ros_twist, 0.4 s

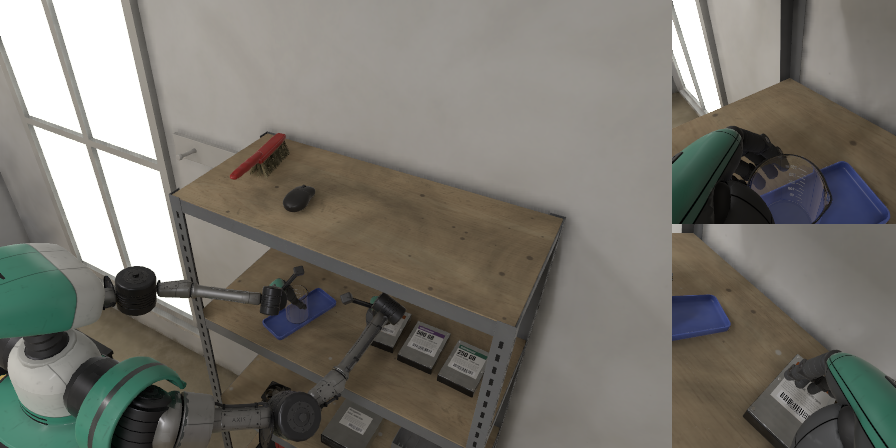R 621 -373 1064, -5 20 -98, 94 34 2, 96, tips 15 -12 123, 21 106 124, 4 106 125, -13 107 122, -28 104 102. L 626 -125 1041, 55 -25 -80, -42 -91 0, 62, tips 15 -9 124, 21 -86 125, 4 -87 125, -13 -82 122, -27 -83 110. Camera -295 -822 2150, 69 42 -59, 52 -86 0

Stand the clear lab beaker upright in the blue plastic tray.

right_twist: {linear: {x: 0.000, y: 0.000, z: 0.000}, angular: {x: 0.00, y: 0.00, z: 0.00}}
right_gripper: {position: 0.096}
right_thumb: {thumb_x: 0.000, thumb_y: 0.000, thumb_z: 0.000}
right_index: {index_x: 0.000, index_y: 0.000, index_z: 0.000}
right_middle: {middle_x: 0.000, middle_y: 0.000, middle_z: 0.000}
right_ring: {ring_x: 0.000, ring_y: 0.000, ring_z: 0.000}
right_little: {little_x: 0.000, little_y: 0.000, little_z: 0.000}
left_twist: {linear: {x: -0.001, y: 0.001, z: 0.001}, angular: {x: 0.00, y: 0.00, z: 0.00}}
left_gripper: {position: 0.071}
left_thumb: {thumb_x: 0.000, thumb_y: 0.066, thumb_z: 0.006}
left_index: {index_x: 0.002, index_y: -0.044, index_z: 0.002}
left_middle: {middle_x: -0.001, middle_y: -0.027, middle_z: 0.001}
left_ring: {ring_x: -0.001, ring_y: -0.014, ring_z: -0.001}
left_little: {little_x: 0.002, little_y: -0.003, little_z: 0.003}
